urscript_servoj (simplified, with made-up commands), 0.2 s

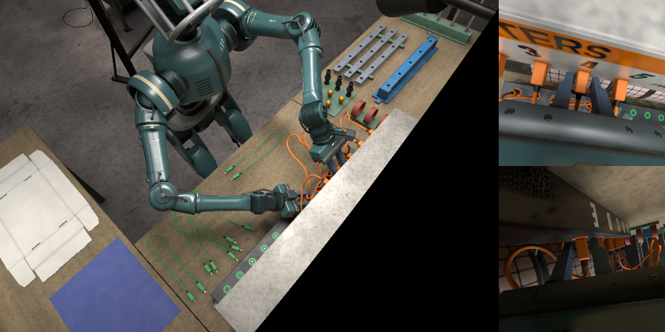R joints 60 43 -85 85 -75 18 -41, 579 -98 68, 48 71 -52, -83 56 -1, 27. L joints 109 -1 -113 61 -91 60 -120, 645 -39 265, 56 -6 -83, -10 -99 0, 27. Torso joints 391. Base. Camera 778 -538 1134, -37 35 -86, 79 61 -9
right: servoj([1.0550, 0.7562, -1.4800, 1.4770, -1.3004, 0.3178, -0.7211])
right: rq_move(192)
left: servoj([1.9047, -0.0105, -1.9786, 1.0708, -1.5950, 1.0440, -2.0942])
left: rq_move(191)
set_torso([0.391])
set_base([0.000, 0.000, 0.0000])

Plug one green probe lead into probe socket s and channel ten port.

right: servoj([1.1045, 0.8097, -1.5291, 1.5506, -1.3620, 0.3101, -0.6436])
left: servoj([1.9500, 0.0275, -1.9673, 1.1635, -1.5892, 1.0657, -2.0497])
set_base([0.000, 0.000, -0.0001])
